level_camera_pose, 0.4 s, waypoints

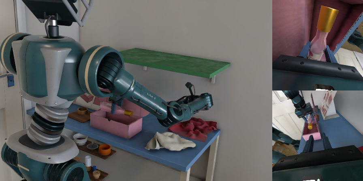R 181 536 1426, -79 33 52, 54 -1 84, 28. L -80 613 1525, -14 96 25, -53 14 -84, 48. Base. Camera 726, 1 31 95, 100 -5 0
R545634607421533552554499584028 L480653631486596525447514416048 B500500500

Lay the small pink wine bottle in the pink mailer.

L480669630487596525446514417038
